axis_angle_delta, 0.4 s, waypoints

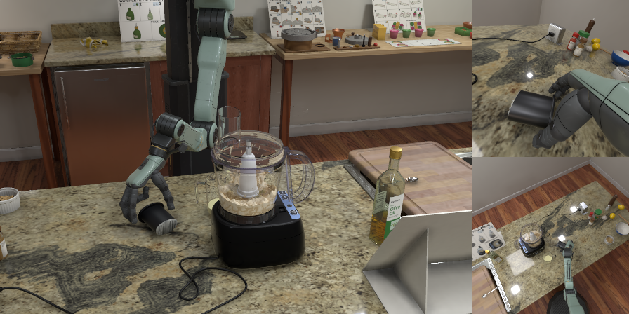R 531 -415 39, 30 7 -95, 8 -100 -5, 102, tips 19 -5 149, 31 117 150, 8 117 150, -13 48 80. Base. Camera 1835 -788 873, -80 40 -44, 44 90 1

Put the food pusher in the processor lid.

position: 0.0 0.0 0.1; rotation: -0.18 -0.57 -0.80 0.6; gripper: 9.8; thumb: 0.0 0.4 0.0; index: 0.0 -0.3 0.0; middle: 0.0 -0.4 0.0; ring: 0.0 0.1 0.0
base: 0.0 0.0 0.0
